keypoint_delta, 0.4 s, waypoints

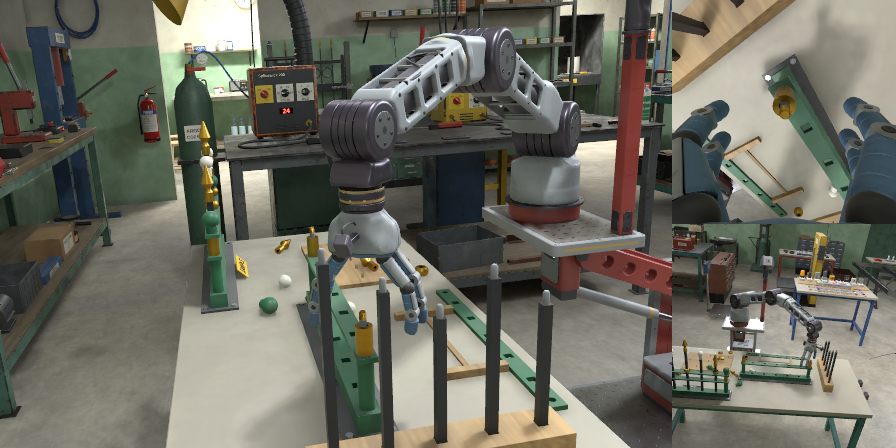R 26 338 763, 1 100 -1, -94 1 33, 114, tips 18 -63 147, 18 68 147, -18 69 147, -18 -68 147. Base. Camera 505, -1 26 96, 100 5 0

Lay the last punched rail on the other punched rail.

R537485538474501507518499492t500508500i500483500m500484500r500517500 B500500500
